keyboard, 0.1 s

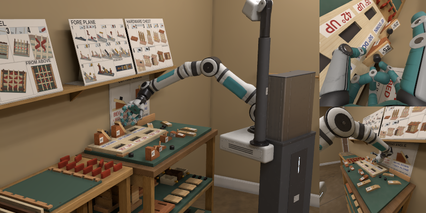R -181 554 2104, -44 63 -64, -80 4 59, 43, tips 0 -39 146, 110 -35 131, 14 20 146, -14 20 147, 20 6 93. Base. Camera 1473, 0 22 98, 100 0 0

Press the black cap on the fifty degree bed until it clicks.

> f2 s2
